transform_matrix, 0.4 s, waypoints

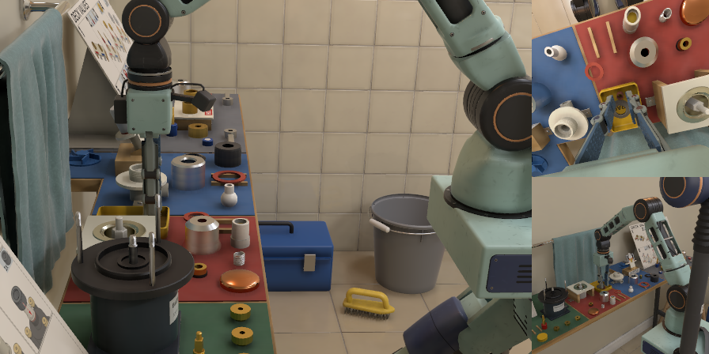R 547 -33 45, 0 0 -100, 0 100 0, 26. Base. Camera 466 1103 521, -7 -93 -36, -100 7 3
matrix: -1.000 -0.004 -0.001 0.547 -0.004 1.000 0.001 -0.033 0.001 0.001 -1.000 0.045; gripper: 0.026
base: 0.000 0.000 0.000

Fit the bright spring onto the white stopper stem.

matrix: -0.958 -0.286 0.001 0.537 -0.286 0.958 0.001 -0.024 -0.001 0.000 -1.000 0.116; gripper: 0.036
